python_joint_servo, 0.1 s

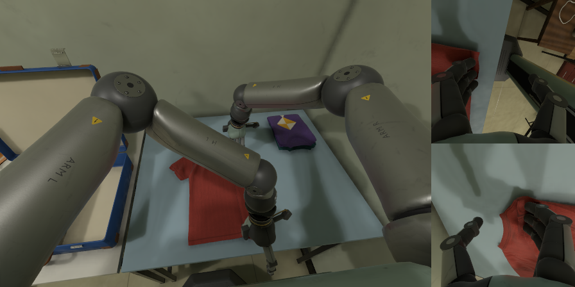R joints 93 17 -125 67 -49 3 -40, 699 -160 793, 27 2 -96, -96 -10 -27, 75, tips 0 -47 145, 23 45 147, 0 45 147, -23 45 146. L joints 97 -17 -119 101 -45 15 -141, 236 -160 803, -32 -9 -94, -93 -17 33, 96, tips 0 57 145, 23 -56 147, 0 -56 147, -23 -56 147. Torso joints 707. Base. Head -7 49. Camera 132 -11 1431, 65 -8 -75, -12 -99 0
right.servo_j([1.632, 0.297, -2.189, 1.176, -0.854, 0.059, -0.703])
right.gripper.move(0.075)
right.move_thumb(0.000, -0.047, 0.145)
right.move_index(0.023, 0.045, 0.147)
right.move_middle(0.000, 0.045, 0.147)
right.move_ring(-0.023, 0.045, 0.146)
left.servo_j([1.692, -0.299, -2.075, 1.768, -0.784, 0.259, -2.458])
left.gripper.move(0.096)
left.move_thumb(0.000, 0.057, 0.145)
left.move_index(0.023, -0.056, 0.147)
left.move_middle(0.000, -0.056, 0.147)
left.move_ring(-0.023, -0.056, 0.147)
torso.move(0.707)
base.move(0.000, 0.000, 0.000)
head.move(-0.120, 0.851)

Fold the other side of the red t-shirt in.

right.servo_j([1.640, 0.306, -2.186, 1.192, -0.856, 0.050, -0.698])
right.gripper.move(0.074)
right.move_index(0.023, 0.046, 0.147)
right.move_ring(-0.023, 0.045, 0.147)
left.servo_j([1.704, -0.294, -2.062, 1.782, -0.790, 0.263, -2.449])
left.gripper.move(0.094)
left.move_thumb(0.000, 0.055, 0.145)
left.move_index(0.023, -0.054, 0.147)
left.move_middle(0.000, -0.054, 0.147)
left.move_ring(-0.023, -0.055, 0.147)
head.move(-0.119, 0.849)
